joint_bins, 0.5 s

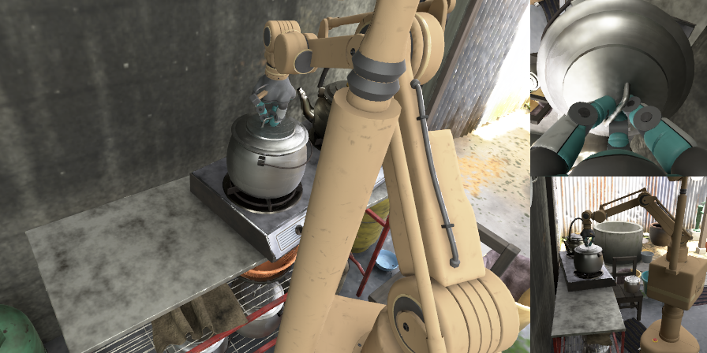R joints -27 47 113 0 90 -10, 629 311 329, 0 0 -100, 79 61 0, 8, tips 0 -15 120, 12 7 122, -12 7 121. Torso joints 135. Camera -303 240 875, 78 5 -63, 15 -98 10

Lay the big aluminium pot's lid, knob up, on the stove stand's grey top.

128 125 122 128 128 128 14 128 143 117 110 117 110 145 118 111 128
